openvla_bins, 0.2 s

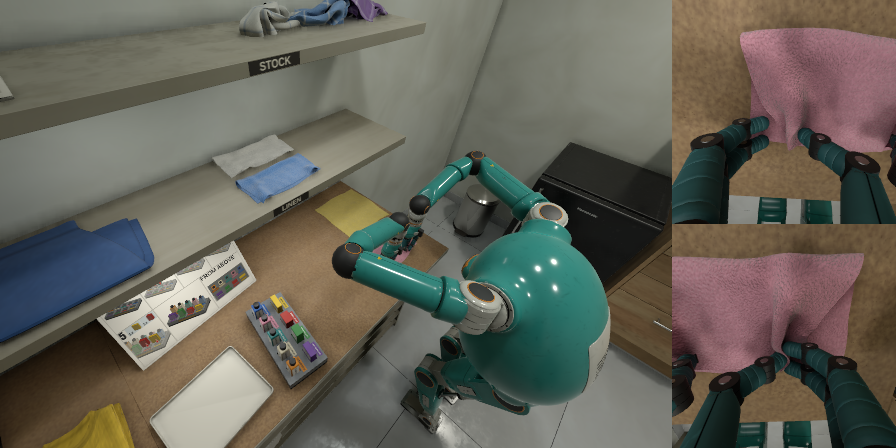R 291 98 1246, -5 71 70, 69 -48 54, 0, tips 0 -5 143, 12 7 145, -12 6 145. L 199 162 1177, -5 72 70, 69 -48 54, 31, tips 0 24 144, 12 -24 146, -12 -24 146. Base. Camera 949, 5 -71 -70

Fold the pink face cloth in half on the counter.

128 128 128 128 128 128 0 128 128 128 128 128 128 128 128 128 128 129 128 128 128 128 80 128 130 129 128 128 128 128 128 128 128 128 128
